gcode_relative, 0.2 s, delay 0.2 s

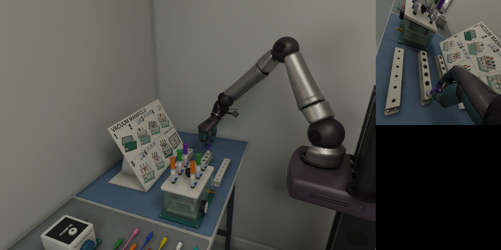R 539 -72 86, 1 0 -100, 48 88 0, 1, tips 15 35 124, 16 58 125, 6 44 72, -9 40 63, -21 39 57. Base. Camera 112 912 643, 44 -81 -39, -88 -48 -1

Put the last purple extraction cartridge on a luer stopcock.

G91 G1 X-7.7 Y26.4 Z35.3 A0.0 B0.0 C0.0 S0.0
M100 (middle) 0.1 0.2 -2.6
M100 (ring) -1.0 0.0 -1.6
M100 (little) -0.1 1.0 -0.9
